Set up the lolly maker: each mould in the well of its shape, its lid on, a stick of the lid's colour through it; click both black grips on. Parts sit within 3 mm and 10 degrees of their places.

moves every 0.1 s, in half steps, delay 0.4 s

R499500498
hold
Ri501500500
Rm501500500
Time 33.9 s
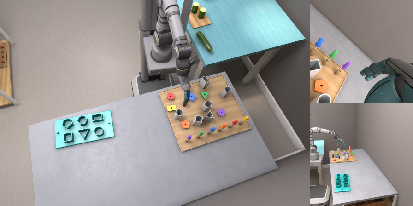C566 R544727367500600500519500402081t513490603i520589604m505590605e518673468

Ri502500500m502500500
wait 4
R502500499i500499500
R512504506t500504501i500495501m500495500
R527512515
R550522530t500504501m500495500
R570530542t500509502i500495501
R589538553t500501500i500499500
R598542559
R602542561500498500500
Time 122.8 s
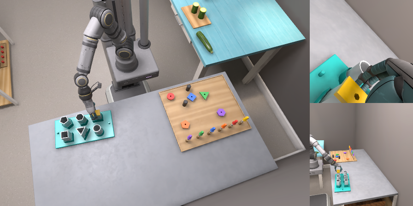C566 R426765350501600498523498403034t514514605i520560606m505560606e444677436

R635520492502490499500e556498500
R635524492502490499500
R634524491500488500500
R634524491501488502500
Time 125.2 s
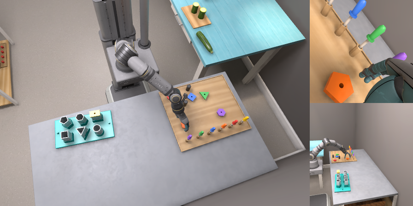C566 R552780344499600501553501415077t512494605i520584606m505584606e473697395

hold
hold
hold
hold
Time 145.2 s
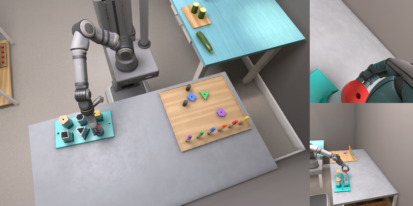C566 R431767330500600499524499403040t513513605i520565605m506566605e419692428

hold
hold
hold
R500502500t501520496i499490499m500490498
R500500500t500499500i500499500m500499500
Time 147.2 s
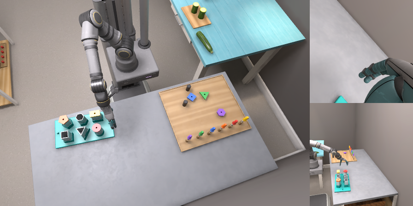C566 R455759341500600499532499405075t513495605i520583606m506583606e430683436

R624512554502480499500
R624512554500480500500
R624512554502480499500
R626512552502480499500
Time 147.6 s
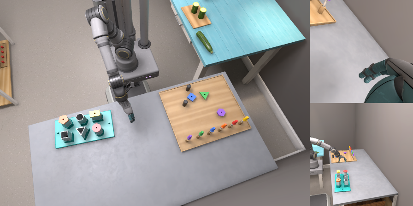C566 R477761350500600499544499410075t513496605i520583606m506583606e438678438

R626510552502480499500
R626510552500480500500
R624512554499480498500
R624512554499480498500
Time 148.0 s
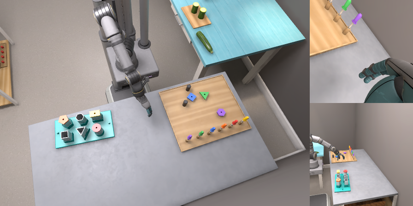C566 R499763360500600500554500416075t513496605i520583606m506583606e448675437

R623510552502480499500
R625510551500480500500
R625514551502482499500
R623522552500482497500
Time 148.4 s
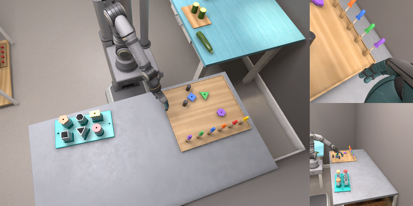C566 R522765369500600500564500423075t513496605i520583606m506583606e461673436

R619528553500482497500e585528513
R612540551500484497500
R600548545502488499500
R570552529
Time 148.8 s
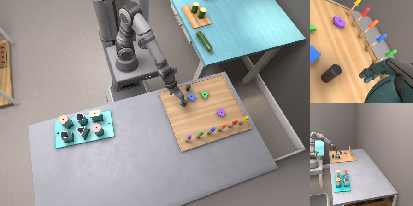C566 R544768379499600500573500431075t513496605i520583606m506583606e478675440

R541546517
R515530506
hold
hold
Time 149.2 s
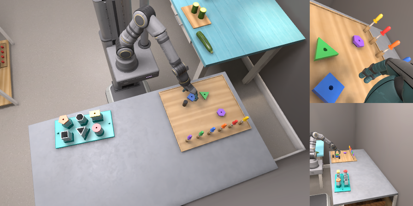C566 R564774388499600500579500439075t513496605i520583606m506583606e494680442

R499498498
hold
R499500498t500502500i500499500m500498500
R499508498500498500500t500507500i500493500m500493500
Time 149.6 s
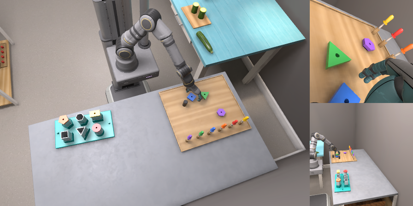C566 R569781390500600500579501439075t513496605i520583606m506583606e499684441

R499520498t500510500i500490500m500489500
R499528498t500510499i500491499m500489499
R497530500t500509499i500491499m500488499
R497524500t500510500i501489500m500488500
R499518498t500511500i501488500m500488500
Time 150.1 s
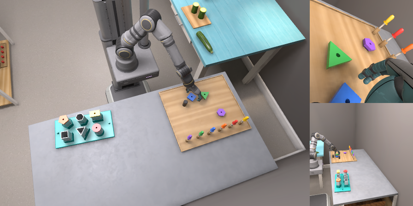C566 R569782390500600500580500440062t513502605i519576606m506577606e499684440

R499510498t500507500i500489500m500496500
Rt501513498i499497499m499496498
R497506500500500500500t502528493i498491498m499490496
Rt503538487i498485496m499484494
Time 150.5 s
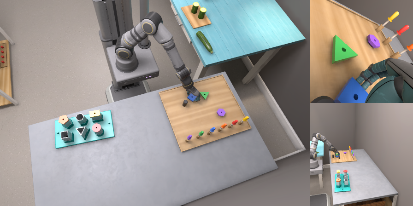C566 R569786390500600500580500440041t513511605i520565605m506565605e501685437

Rt503536488i498484496
Rt503537487i498480495m499480494
hold
R499500498
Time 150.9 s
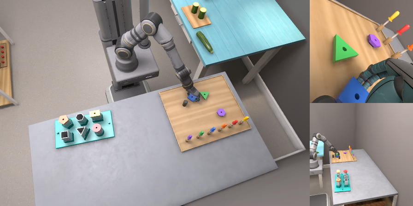C566 R569787390500600500580500440038t513513604i520564605m505564605e501685437

R498486497
R495468496
R478436491500502500500
R458414484
R431408472500506500500
